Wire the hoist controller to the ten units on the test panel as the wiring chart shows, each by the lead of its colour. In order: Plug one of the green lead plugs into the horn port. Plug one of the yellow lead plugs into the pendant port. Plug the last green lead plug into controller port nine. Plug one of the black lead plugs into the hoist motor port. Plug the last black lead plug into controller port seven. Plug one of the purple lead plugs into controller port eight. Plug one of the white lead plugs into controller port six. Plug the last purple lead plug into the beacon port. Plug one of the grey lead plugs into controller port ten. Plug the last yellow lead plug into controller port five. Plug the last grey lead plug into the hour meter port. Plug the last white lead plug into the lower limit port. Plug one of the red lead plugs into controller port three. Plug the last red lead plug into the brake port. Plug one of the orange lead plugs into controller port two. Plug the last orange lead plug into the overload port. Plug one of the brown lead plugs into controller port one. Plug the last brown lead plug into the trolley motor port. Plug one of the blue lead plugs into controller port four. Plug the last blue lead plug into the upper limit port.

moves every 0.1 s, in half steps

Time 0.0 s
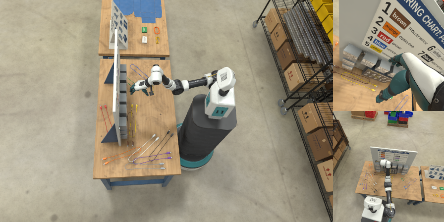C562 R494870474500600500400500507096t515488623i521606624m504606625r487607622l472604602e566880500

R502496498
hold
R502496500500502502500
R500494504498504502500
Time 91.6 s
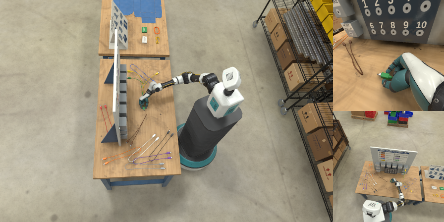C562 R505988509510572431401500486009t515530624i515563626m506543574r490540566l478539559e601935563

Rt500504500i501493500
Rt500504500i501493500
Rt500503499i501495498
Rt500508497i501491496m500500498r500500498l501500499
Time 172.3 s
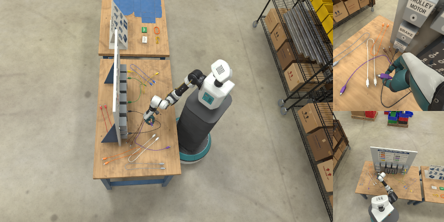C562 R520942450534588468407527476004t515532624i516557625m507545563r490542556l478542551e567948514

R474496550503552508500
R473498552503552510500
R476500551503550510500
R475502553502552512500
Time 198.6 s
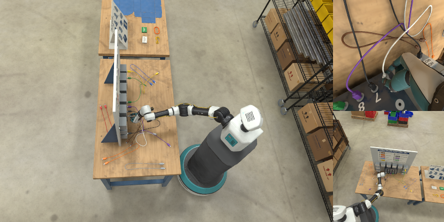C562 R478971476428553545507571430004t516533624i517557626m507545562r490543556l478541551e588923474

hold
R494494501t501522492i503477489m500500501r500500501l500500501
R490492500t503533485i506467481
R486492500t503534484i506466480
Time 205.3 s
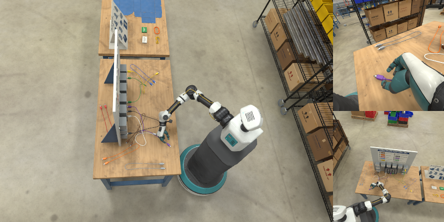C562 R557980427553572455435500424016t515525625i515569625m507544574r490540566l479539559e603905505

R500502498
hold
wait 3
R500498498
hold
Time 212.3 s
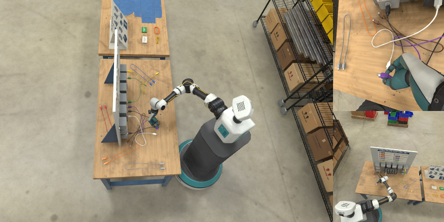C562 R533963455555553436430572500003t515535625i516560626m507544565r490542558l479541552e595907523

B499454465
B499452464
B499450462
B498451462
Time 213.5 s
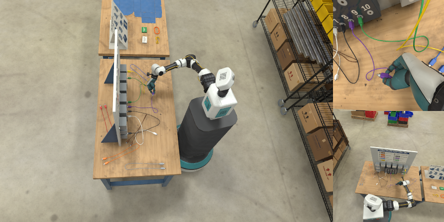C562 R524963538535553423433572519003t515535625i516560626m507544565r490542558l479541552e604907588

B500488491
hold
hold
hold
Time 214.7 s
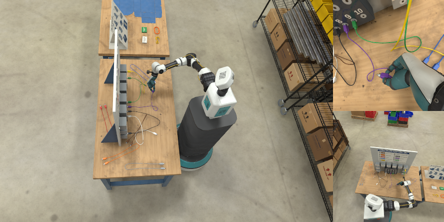C562 R523962543531554422436573525003t515535625i516560626m507544565r490542558l479541552e604907592

R474474539511532485500
R471472544511538485500
R468472549509542486500
R463474552507546486500
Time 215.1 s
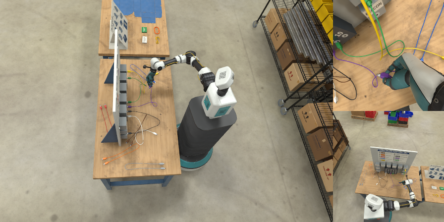C562 R517958551517556419452576543003t515535625i516560626m507544565r490542558l479541552e602901593

R460482550506548490500
R456490549503550495500
R452498542498550500500
R450508532493550504500
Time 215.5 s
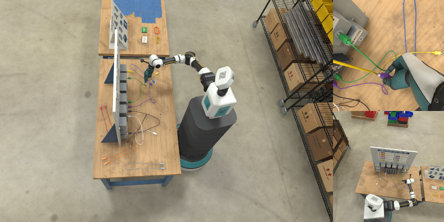C562 R505956563487556419476578558003t515535625i516560626m507544565r490542558l479541552e601903592

R449522520489548507500t501511497i502488497
R447532512488548511500t501510497i502489497
R450542506486546511500t501512497i501488496m500500499r500500499
R451552501485546514500t501513496i501486495m500501498l500500499
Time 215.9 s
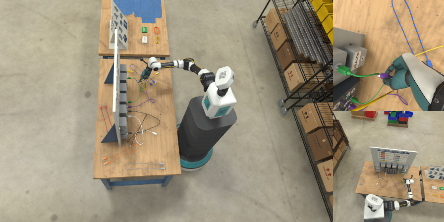C562 R494962566459548422489582556002t515535625i516560627m507544565r490542558l479541552e600915586

R463562498485544514500t502515495i502485494r500501498
R479564499487540513500t502517494i503484494
R512540507492528508500t502518494i503483494
R536510514497512505500
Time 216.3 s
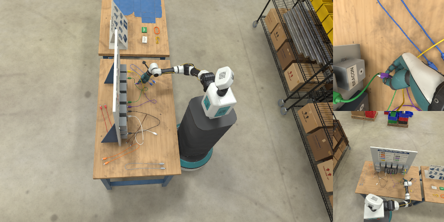C562 R490974568435537433497586550002t515535625i516560626m507545563r490543556l478541551e602925579

R518494508
R483498498t502513496i502487496m500500499
R454502486t501509497i501490497
R443502483500500500500m500499501r500499501
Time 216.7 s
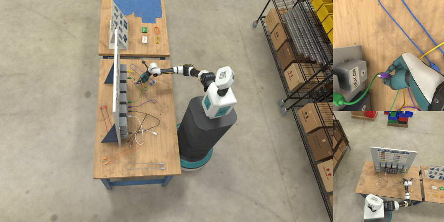C562 R487974568435536433496586550003t515535625i516560626m507545563r490543556l478541551e601926578

R443502483l500500501
R450500487
R471498492
R493496496
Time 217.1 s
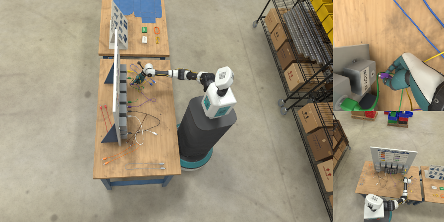C562 R477975565435536433496587550003t515535625i515560626m507544564r490542557l478541552e590930567

Rm499500501
Rt502510498r500500501
Rm500500501
hold
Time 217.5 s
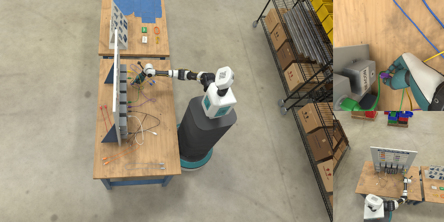C562 R477975565435536433496586550003t515535625i515560626m506544565r490542558l478541552e590930567

hold
hold
hold
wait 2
R498494499500500498500
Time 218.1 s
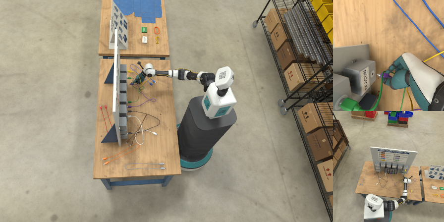C562 R477975565435536433496586550003t515535625i515560626m507544565r490542558l478541552e590930567

R493492496499498496500
R490492494501498496500
R491494496501498496500
R491494498
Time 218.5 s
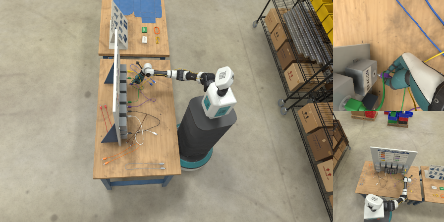C562 R475975565437538432498587550003t515535625i515560626m507544565r490542558l478541552e586930565

R493494497
R495496497
R493496497
R493496497
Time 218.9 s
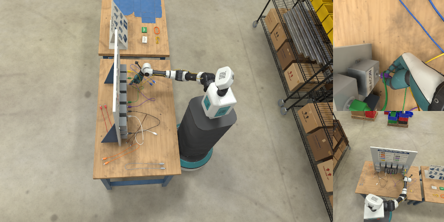C562 R473974564437538432498587550003t515535625i515560626m507544565r490542558l478541552e583929563

R495494497
Rt501511497i502489497
Rt501512496i502487496m500500499r499500499
Rt501514496i502486496m500501499l500500499
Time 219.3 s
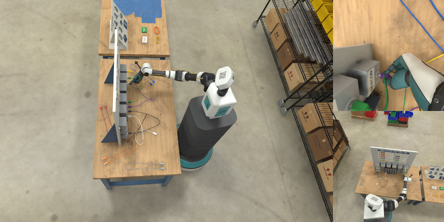C562 R472974565437538432499587550002t515535625i515560626m507544565r490542558l478541552e583929562

Rt502515495i503484495m500501498r500501498
R497496497t502520493i503480492m500500499r500501499
R493494496t504530487i506469486l501500500
R490492494t506538481i508462479
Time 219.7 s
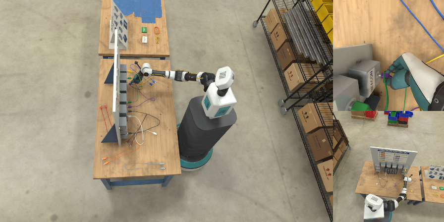C562 R472974565437538432499587550001t514536625i515560626m507545563r490543556l478541551e582929562

R486490493
R484488492
R481488490r500500499
R481488488
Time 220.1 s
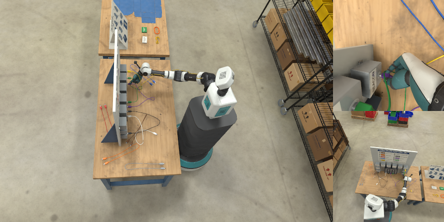C562 R471974565438539432500586550000t512537624i515560626m507545563r490543556l478541551e580928560

R478486487
R478486487
R483488488
R485488489
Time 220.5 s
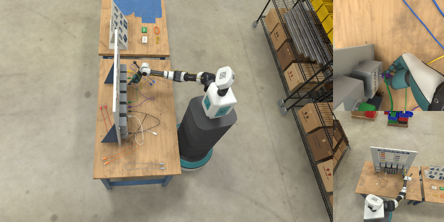C562 R470974565438540432500586550000t512538624i515560626m507545563r490543556l478541551e578928559

R491490490
R498492492
R503494495
R507494496
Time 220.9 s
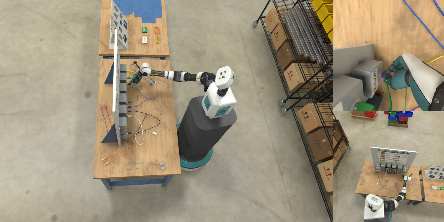C562 R470974564438539432499586550000t513537625i515560626m507545563r490543556l478541551e580928560

R507494496
hold
R505494497
hold
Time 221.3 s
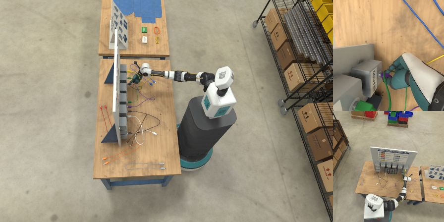C562 R470974564437538432499587550000t515537625i516560626m507545563r490543556l478541551e581929561

hold
Rt503526488i505471487m500500502r500499502l500500501
Rt501505497i502492496m500497504r500499504l501497503
Rt500490500i499506499m499499506r500497507l501497506
Rt499488500i498509499r500498507l500499506
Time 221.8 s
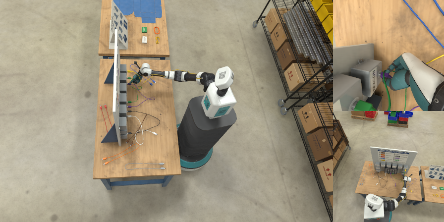C562 R471974564437538432499587550002t516535624i516561626m507543566r490542559l479539554e581929561

Rt499488500i498509500m500500503
Ri499507500m500500502l500500503
Rm500500502r500500502
Rm500500502r500500501
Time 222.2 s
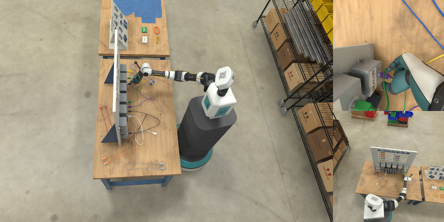C562 R471974564437538432498587550018t515523624i515570625m506543571r490540565l478539559e581929561

Rt500501500m500501503
Rt501508499i501494499m500501501r500501499l500501499
Rt501515497i502487497m500501498r500500497l501500497
Rt502521494i503480494m500500497l501500497
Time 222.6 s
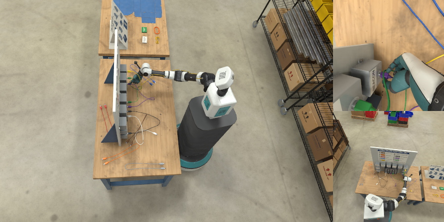C562 R471974564437538432498587550005t516534622i516562623m506544571r490540564l479539558e581929561

Rt501514496i502487496m500500497r500500497l501501497
Rt500504499i500495499m500500497r500500497l501501497
R506494501t499495502i499504502m500500497r500500497
R524490515t500493502i499506502m500500497r500501498l500500498
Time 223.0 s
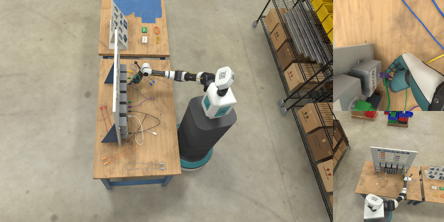C562 R471974564437538432498587550005t515533623i516563624m507544568r490540561l479540555e582929561

R543484527t499495501i499504501m500500501r500501500l499500500
R559482531t500498501i500501501m500500503r500501502l500500502
R564482526500500500500i500499500m500500504r500500503l500500503
R565484522t500496500i500502500m500500506r500499505l500499505
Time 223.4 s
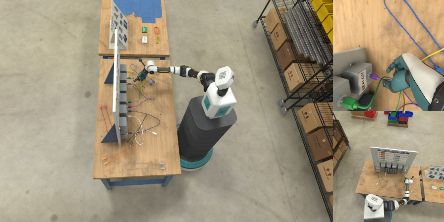C562 R483971571437538433499586550010t515529624i515566625m507544571r490541563l479540557e594926574

R561482516501498498500t500496500m500499504r500499503l500499503
R539486507501496498500m500500502r500500502l500500502
Rm500500501
R501496498
